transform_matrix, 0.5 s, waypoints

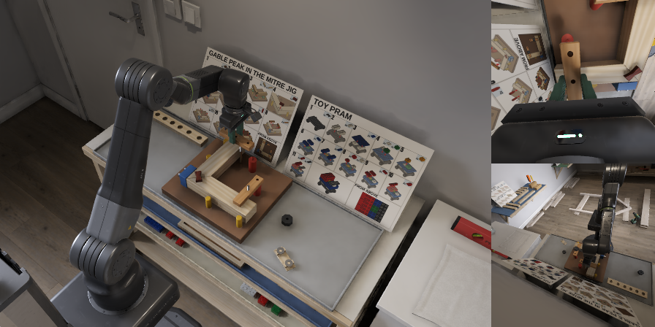R 644 31 170, 0 0 -100, -100 1 0, 29. Base. Camera -173 -611 1226, 53 39 -75, 59 -80 0
matrix: -0.006 -1.000 -0.002 0.644 -1.000 0.006 0.003 0.031 -0.003 0.002 -1.000 0.170; gripper: 0.029
base: 0.000 0.000 0.000

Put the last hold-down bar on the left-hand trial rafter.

matrix: -0.007 -1.000 0.001 0.653 -1.000 0.007 0.004 0.015 -0.004 -0.001 -1.000 0.156; gripper: 0.000
